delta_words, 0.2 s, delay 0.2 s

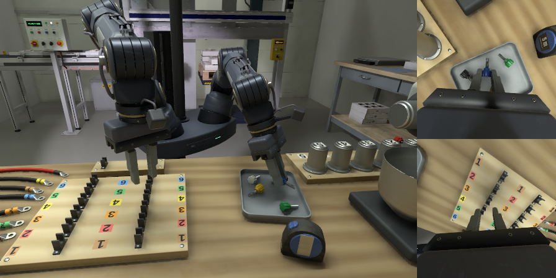R -129 270 426, 0 100 0, -76 0 -65, 27. L 180 333 513, 36 91 -23, -54 0 -84, 20. Camera 1231, 0 41 91, 100 -1 0

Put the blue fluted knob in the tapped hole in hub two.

R right 0 L right 54 up 74 away 45 tipnear 5 cw 9 tipleft 1 close 20
